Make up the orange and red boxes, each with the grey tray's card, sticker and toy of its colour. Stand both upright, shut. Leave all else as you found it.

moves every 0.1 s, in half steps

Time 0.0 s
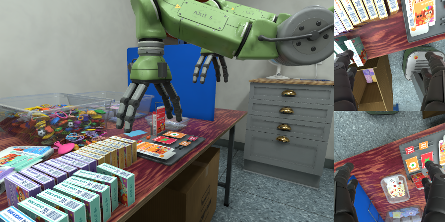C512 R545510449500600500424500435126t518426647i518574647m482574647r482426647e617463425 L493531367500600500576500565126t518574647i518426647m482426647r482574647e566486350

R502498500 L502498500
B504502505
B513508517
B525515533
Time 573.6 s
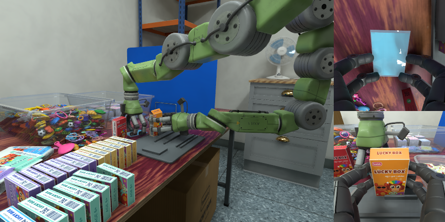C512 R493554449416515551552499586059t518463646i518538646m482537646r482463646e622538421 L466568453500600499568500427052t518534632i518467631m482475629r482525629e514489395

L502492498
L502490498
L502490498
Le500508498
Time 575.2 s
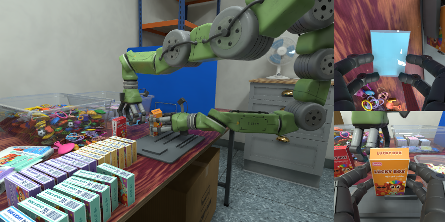C512 R493554449416515551552499586059t518463646i518538646m482537646r482463646e622538421 L465556454499600500568500427052t518534632i518467631m482475629r482525629e515487394

L502434498
L502432496496504502500
L506436494492506502500
R500500498 L514440488486510504500
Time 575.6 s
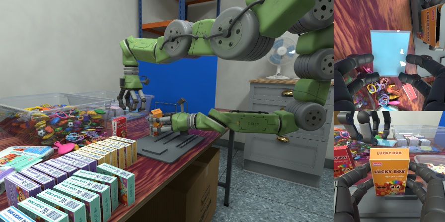C512 R493554449416515551552499586059t518463646i518538646m482537646r482463646e622538421 L466542453498600496566498425052t518534632i518467631m482475629r482525629e516481395

L523446477482512506500e518486504
R498500498 L535458451482514506500
R498500496 L544472427480514505500
L546484421482514506500
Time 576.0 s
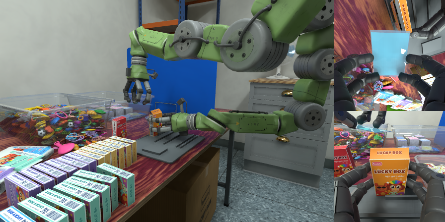C512 R492554449416515551552499586059t518463646i518538646m482538646r482463646e622538421 L473534442492598484558492419052t518534632i518467631m482475629r482525629e522482391

L540490429484512504500
L529496441484508502500
L521498453488506502500
R500498498 L513500472492504500500
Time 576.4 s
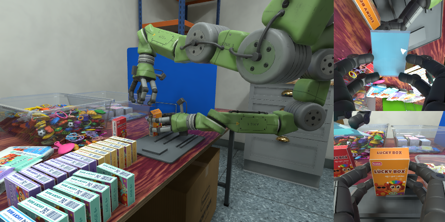C512 R492554448416515551552499586059t518463646i518538646m482538646r482463646e622538421 L479533430488596476553486417052t518534632i518467631m482475629r482525629e530485383

hold
L502500498
R500500500
hold
Rt500502500i500496499m500496500r500504499
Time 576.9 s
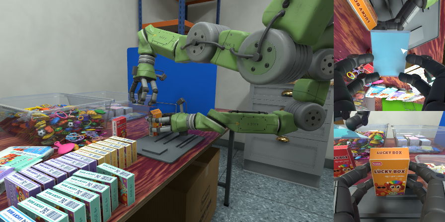C512 R492554448416515551552499586059t518463646i518538646m482538646r482463646e622539421 L479533430489596475553485417052t518534632i518467631m482475629r482525629e530485383

Rt500501500i500499500m500499500r500501500
Rt500499500i500501500m500501500r500499500
Rt500499500i500501500m500501500r500499500
Rt500498500i500502500m500502500r500498500
Rt500498500i500502500m500503500r500498500
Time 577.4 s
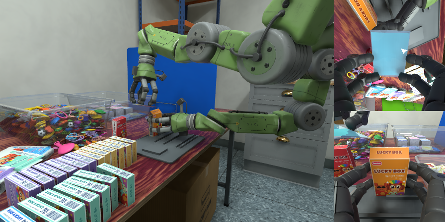C512 R492554448416515551552499586062t518462646i518539646m482539646r482461646e622539421 L479533430489596475553485417052t518534632i518467631m482475629r482525629e530485383

Rt500498500i500502500m500502500
Rt500498500i500501500r500498500
hold
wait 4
R502496498500498502500
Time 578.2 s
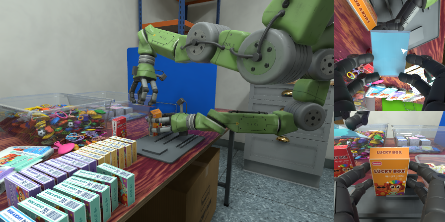C512 R492554448416515551552499586066t518459646i518541646m482541646r482459646e622539421 L479533430489596475553485417052t518534632i518467631m482475629r482525629e530485383

R502496498500496502500
R502496500500494500500
R502496500502494500500
hold
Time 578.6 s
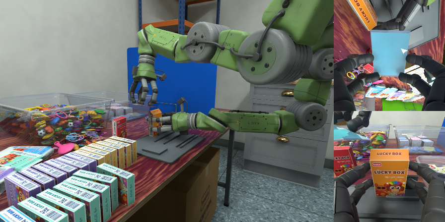C512 R492553448414515548549499587066t518459646i518541646m482541646r482459646e623538421 L479533430489596475553485417052t518534632i518467631m482475629r482525629e530485383

hold
hold
L504496502490500510500
L506496506480500517500
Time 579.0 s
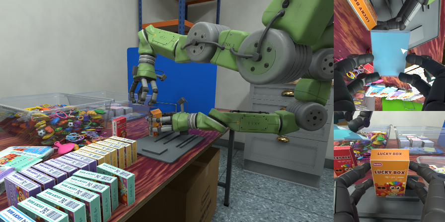C512 R492553448413514548548498588066t518459646i518541646m482541646r482459646e623538421 L479533430487595473553484417052t518534632i518467631m482475629r482525629e530484384

L508496510474500519500
L508494512470502519500
R500498500 L510492512470502519500e509490548
Re498494500 L510494510474500517500e509498544
